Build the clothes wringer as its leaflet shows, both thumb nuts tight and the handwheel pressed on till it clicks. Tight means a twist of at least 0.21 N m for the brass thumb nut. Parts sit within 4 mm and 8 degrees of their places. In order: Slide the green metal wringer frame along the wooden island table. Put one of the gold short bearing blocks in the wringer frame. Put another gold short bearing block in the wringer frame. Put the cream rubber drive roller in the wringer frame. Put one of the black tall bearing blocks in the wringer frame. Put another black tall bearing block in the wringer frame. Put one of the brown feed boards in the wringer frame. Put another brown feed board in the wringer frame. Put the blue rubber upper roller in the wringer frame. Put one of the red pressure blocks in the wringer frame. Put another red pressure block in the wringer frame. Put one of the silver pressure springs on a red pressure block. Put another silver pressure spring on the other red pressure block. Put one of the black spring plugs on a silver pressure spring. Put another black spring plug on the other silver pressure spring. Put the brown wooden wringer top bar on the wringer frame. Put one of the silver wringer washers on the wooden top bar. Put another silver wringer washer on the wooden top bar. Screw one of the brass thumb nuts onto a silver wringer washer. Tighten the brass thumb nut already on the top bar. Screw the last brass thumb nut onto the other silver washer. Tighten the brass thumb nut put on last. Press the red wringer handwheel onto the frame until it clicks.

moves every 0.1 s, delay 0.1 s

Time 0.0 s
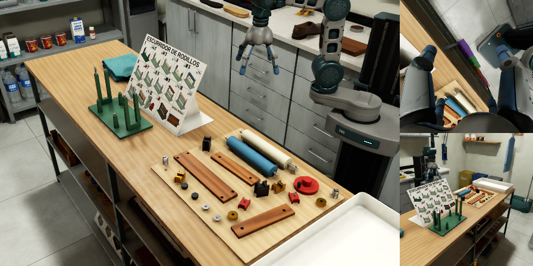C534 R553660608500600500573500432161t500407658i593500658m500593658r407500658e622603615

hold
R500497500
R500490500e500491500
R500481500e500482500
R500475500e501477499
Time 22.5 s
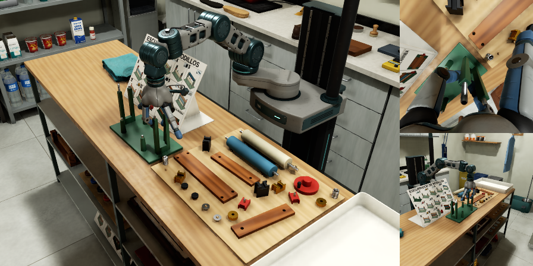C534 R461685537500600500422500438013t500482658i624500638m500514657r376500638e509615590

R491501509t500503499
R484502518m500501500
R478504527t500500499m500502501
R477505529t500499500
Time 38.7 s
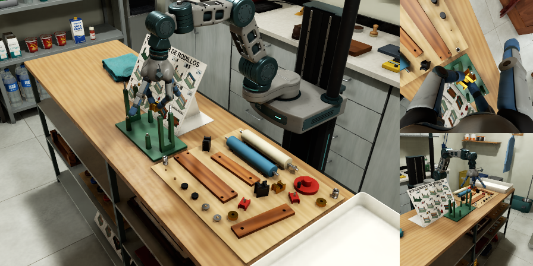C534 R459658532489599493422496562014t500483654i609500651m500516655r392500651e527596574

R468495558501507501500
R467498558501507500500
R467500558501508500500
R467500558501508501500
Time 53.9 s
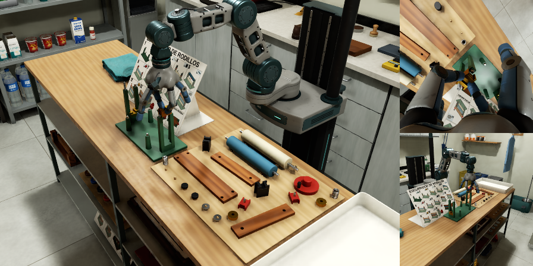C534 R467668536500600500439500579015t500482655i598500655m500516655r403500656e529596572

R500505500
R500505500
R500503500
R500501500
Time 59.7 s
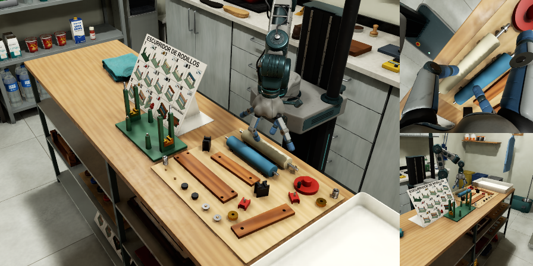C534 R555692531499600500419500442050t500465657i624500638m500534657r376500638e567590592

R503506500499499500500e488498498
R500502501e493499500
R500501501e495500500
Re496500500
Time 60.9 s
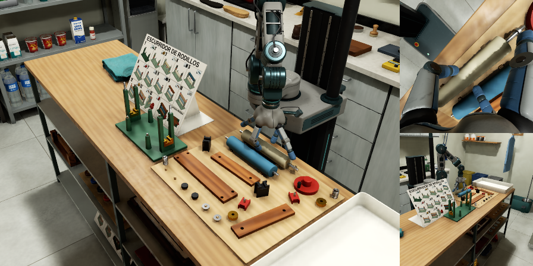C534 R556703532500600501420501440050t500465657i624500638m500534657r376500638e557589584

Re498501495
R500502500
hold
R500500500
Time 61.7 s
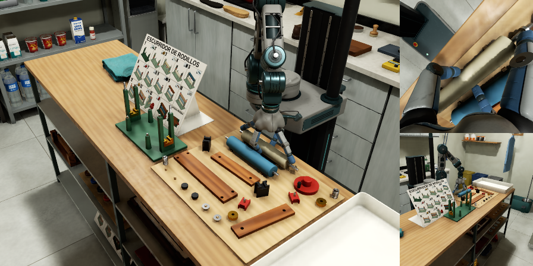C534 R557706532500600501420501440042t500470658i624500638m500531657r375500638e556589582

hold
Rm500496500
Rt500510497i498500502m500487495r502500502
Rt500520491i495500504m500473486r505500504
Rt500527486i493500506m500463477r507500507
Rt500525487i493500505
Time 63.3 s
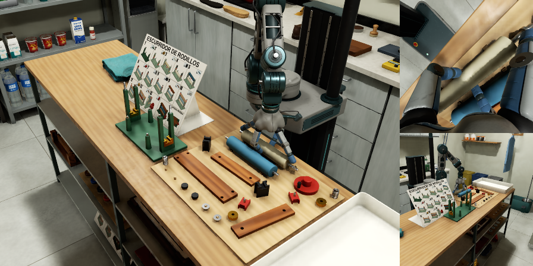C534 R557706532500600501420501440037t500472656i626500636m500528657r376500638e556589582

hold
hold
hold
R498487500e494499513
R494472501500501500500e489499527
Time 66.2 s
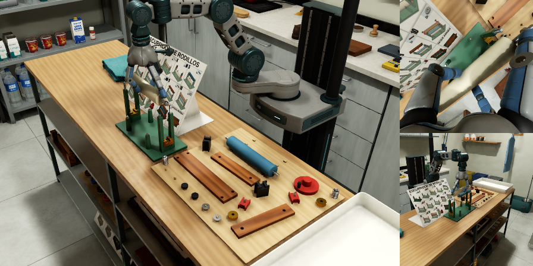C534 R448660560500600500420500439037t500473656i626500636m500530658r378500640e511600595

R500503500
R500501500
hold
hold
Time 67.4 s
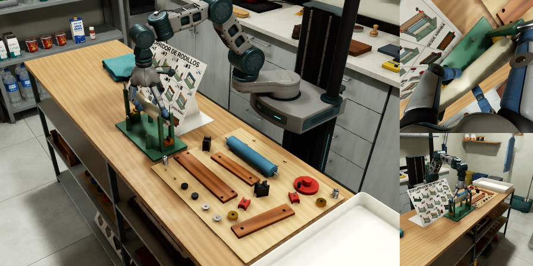C534 R448681561500600500421500439037t500474656i626500636m500530658r378500640e511600595

R501532500
R501525500
R500515501
R500506501
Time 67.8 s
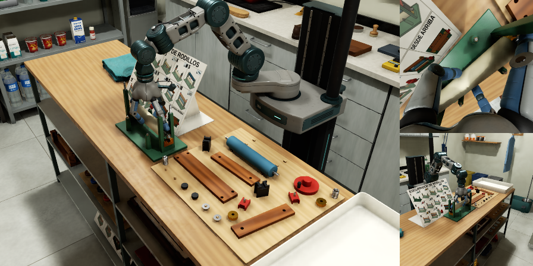C534 R448694561500600500420500439037t500474656i626500636m500530658r378500640e508603594

hold
hold
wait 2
R501499500
R501501500
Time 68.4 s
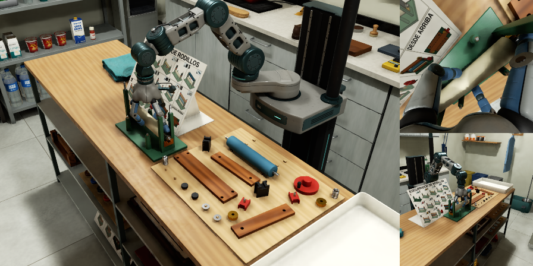C534 R448695561500600500420500439037t500474656i626500636m500530658r378500640e507603594

R500502500
R500503500
R500504500
R500504500
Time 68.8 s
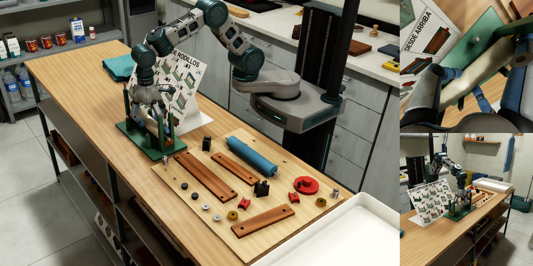C534 R448697561500600500420500439037t500474656i626500636m500530658r378500640e507603593

R501504500
R501505500
R500504500
R500501501
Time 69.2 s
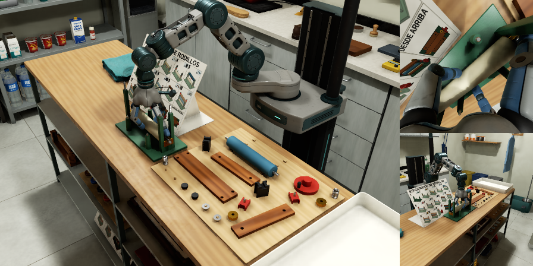C534 R449699561499600501421500439037t500474656i626500636m500530658r378500640e506604593

R500498500
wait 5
R500500501t500514494m500480491r501500501
Rt500503499m500495499r500500501
Rt500498500m500501500
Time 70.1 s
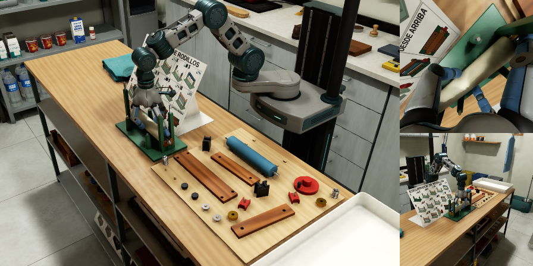C534 R448699561499600501421500439038t500473656i626500636m500530658r378500640e506604593

Rt500496500m500503500r501500500
Rt500493500m500506499r499500499
Rt500491501i499500501m500508499
Rm500505500
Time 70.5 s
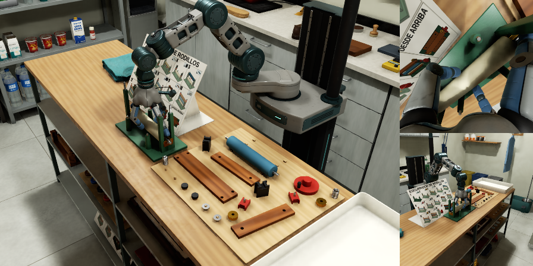C534 R448699561499600500421500439046t500469656i626500636m500534658r377500639e506604593

Ri499500501m500502500
R500496500t500499500i499500501
R500485500
R501473499
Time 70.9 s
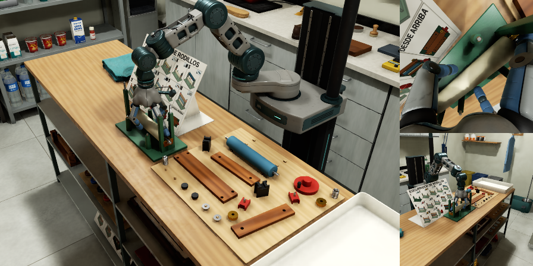C534 R448699561500600500420500439058t500462657i625500637m500539658r376500638e506604593

R501464499
R500460500
R499459501
R500459500
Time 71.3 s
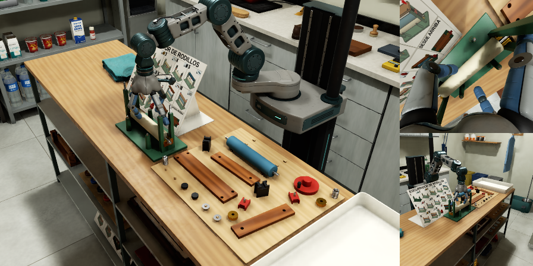C534 R449684561499600500420499439058t500462657i624500638m500539658r376500638e510601595

R500461499
R500465499
R500475500
R500485500
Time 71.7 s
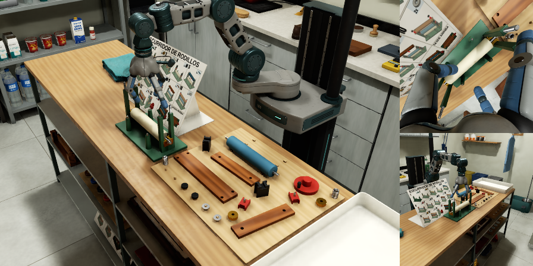C534 R448668561499600500420499439058t500462657i624500638m500539658r376500638e513599595

R500494500
hold
hold
R512498495499501502500t500504500m500494500
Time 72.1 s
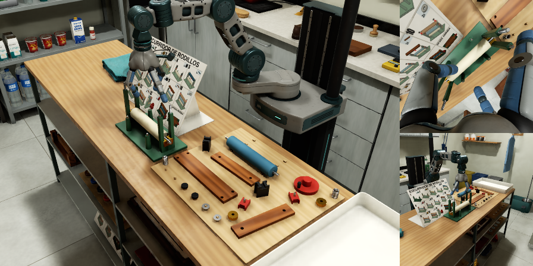C534 R449664561499600500421500439058t500462657i624500638m500539658r376500638e513599595

R526497489498504504500
R541496483499513502500t500504500m500494499
R550498479500521499500t500504500m500495499
R555500476500526497500t500502500m500499500
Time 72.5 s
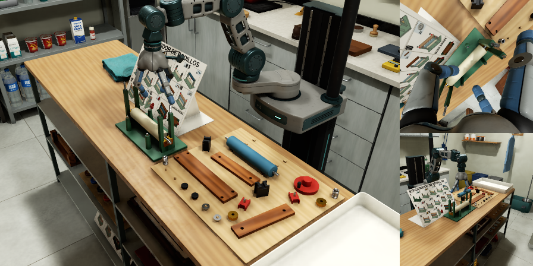C534 R458663557496600499415496447048t500466657i624500638m500533658r376500638e522594596

R559500476501528496500t500506498i498500502m500490497r501500501
R560500475500529497500t500502500i500500501m500498500r500500499e528493501
R558503475500529499500t500507498i497500502m500489496r501500501
R554511477500526499500t500498501i501500499m500502501r499500499
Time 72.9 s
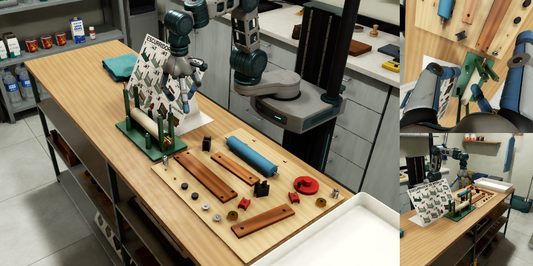C534 R483663547499600500401499484037t500471656i623500639m500527656r377500639e535590596

R548523480500522499500t500499501i501500499m500504502
R530541487500514499500
R513554495500506499500m500503501
R503554499
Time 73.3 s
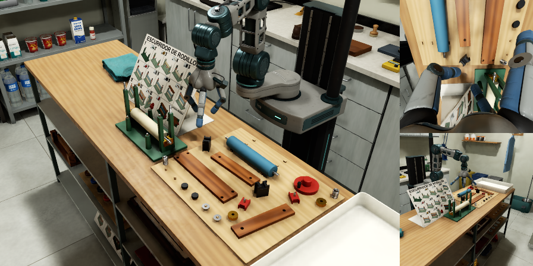C534 R502673539499600501401499516039t500471657i624500638m500528657r376500638e543589595

R501546500
R500531501
R499518501
R499509500
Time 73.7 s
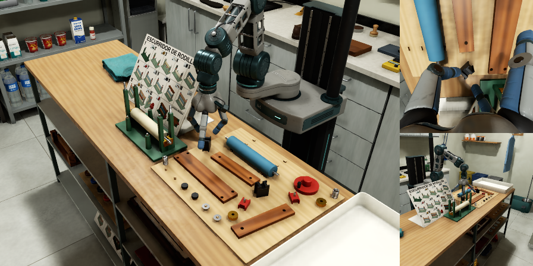C534 R503693538500600501402500518040t500471657i624500638m500529657r376500638e539590588

hold
hold
hold
hold
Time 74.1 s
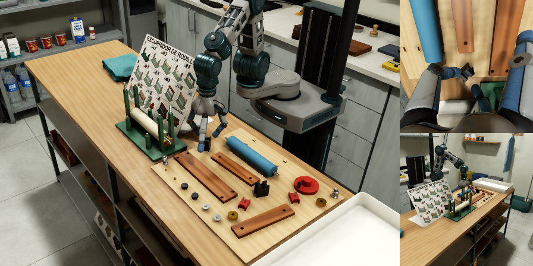C534 R503695538500600500402500518040t500471657i624500638m500529657r376500638e538590587

R500509500499501500500
R500517501
R500518501
R500513500
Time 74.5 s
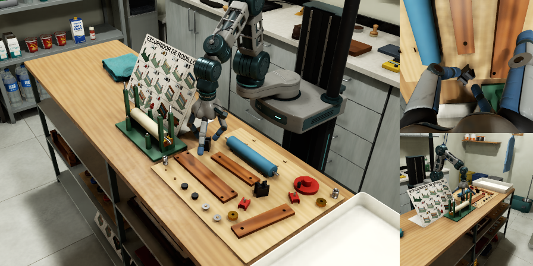C534 R503700539500600500402500518040t500471657i624500638m500529657r376500638e537591586

R500506500
hold
hold
hold
Rt500506500m500494500
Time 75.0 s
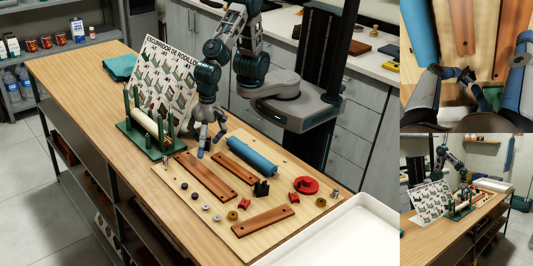C534 R503702539500600500402500518040t500471657i624500638m500529657r376500638e536591584

Rt500512500m500488500
Rt500512500m500488500
Rt500502499m500497499
Rt500508496i496500503m500488494r503500502
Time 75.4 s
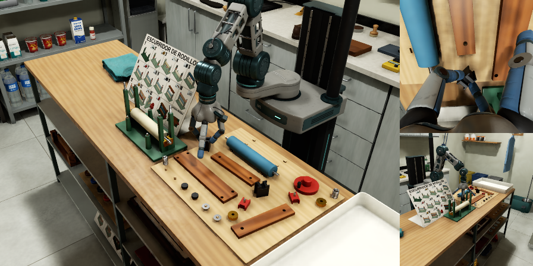C534 R503702539500600500402500518020t500481658i624500638m500520658r376500638e536591585

Rt500515492i493500506m500477487r506500505
Rt500519490m500472483r507500506
Ri493500505r507500505
Ri493500505r507500505
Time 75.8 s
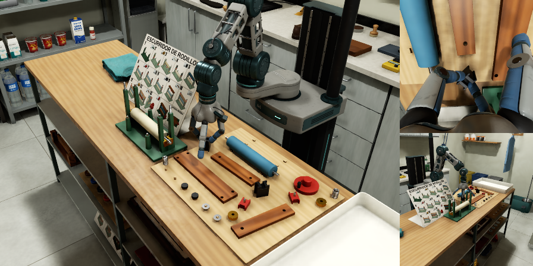C534 R503702539500600500402500518015t500484656i618500643m500518656r382500643e536591584

Ri493500505r507500505
Rt500516491i493500505r507500505
R500498500i493500505r507500505
R500486500i493500504r507500504
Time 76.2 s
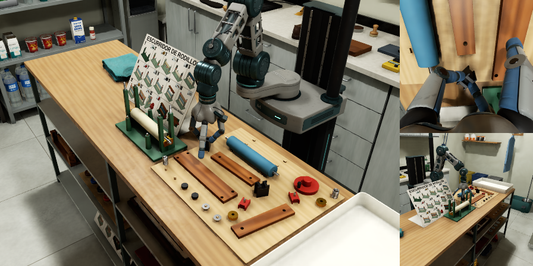C534 R503702539500600500402500518015t500484656i609500649m500518656r390500649e536591584

R500472500i493500504r507500504
R498456501500501500500i493500504r508500504
R496445502500502500500i493500503r507500504
R492439505500503500500e510498522
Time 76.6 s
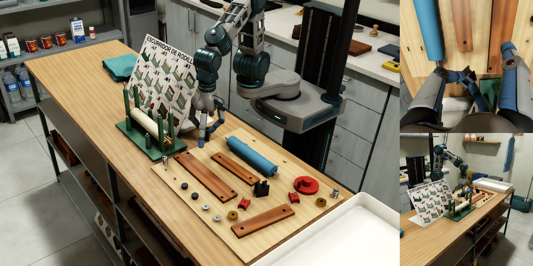C534 R503688539499600499402500519015t500484656i601500654m500518656r399500654e540590590

R488438508500505500500
R480441513499508501500
R472447518498512503500
R462459525496515505500
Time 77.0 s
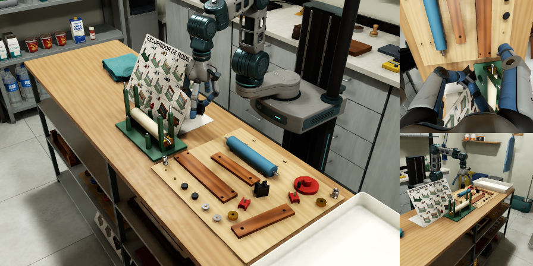C534 R496662543498600497404498528015t500484656i597500655m500517656r402500656e544589599

R453472531495516506500
R448484535497517505500
R446491535498517504500
R445496535499517502500
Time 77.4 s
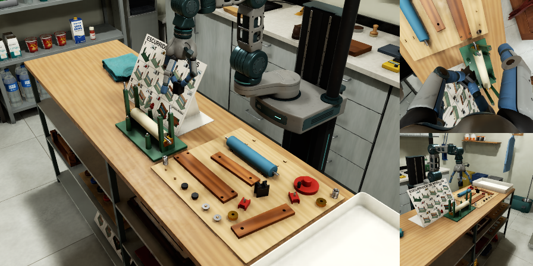C534 R476651556489599493414494550015t500484656i597500655m500517656r402500656e542589603

R444499536499516501500
R444501535500515501500
R445501535500514501500
R446500534500513500500
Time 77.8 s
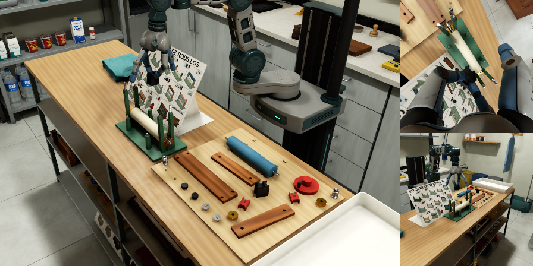C534 R452651571487599495428494569014t500484656i597500655m500517656r402500656e529591602

R447500534500511499500
R458503526501508496500e451525505
R470505517502505492500e447536507
R480508511502503490500e452540500
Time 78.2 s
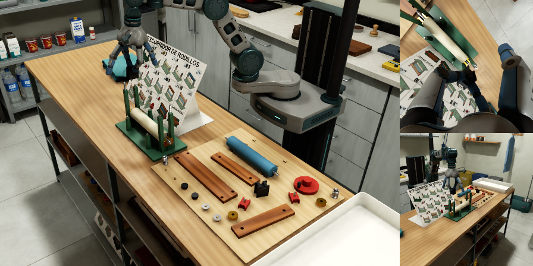C534 R433651583492600498438497579014t500484656i597500655m500517656r402500656e509599603

R489518506
R497525500501500498500
R502519499
R501511499
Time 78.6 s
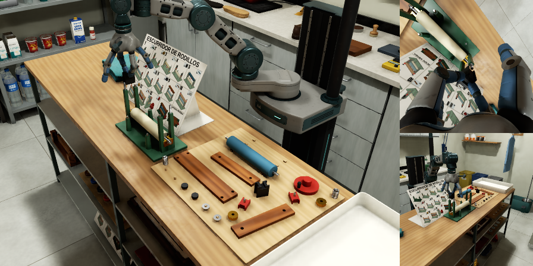C534 R429659586500600500440500580014t500484656i597500655m500517656r402500656e497609604

R500506499
Rt500510495i499500501m500482490r501500500
Rt500505498m500489495r502500500
Rr501500500
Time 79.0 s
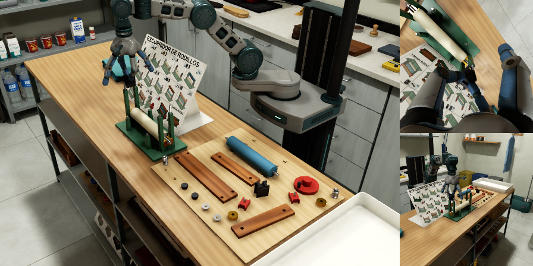C534 R429661586500600500440500580015t500484656i597500656m500517656r403500656e498608605

hold
Ri501500500r499500500
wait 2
Re501499496
R501501499
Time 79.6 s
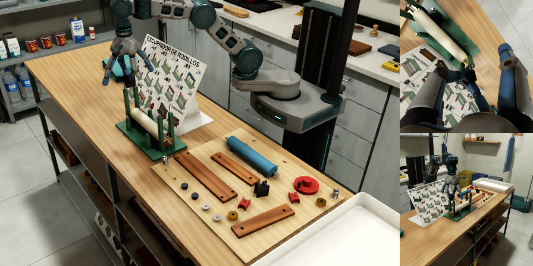C534 R429661586500600500440500580016t500483656i597500656m500518656r403500656e498608604

R501503498
R500504500
R500505501
R501505500e499502502
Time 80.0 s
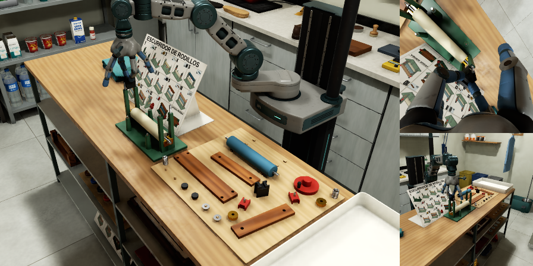C534 R429662586500600500440500580016t500483656i598500656m500518656r403500656e498608603

R501505500
R500505501
R499504500
Re495507503
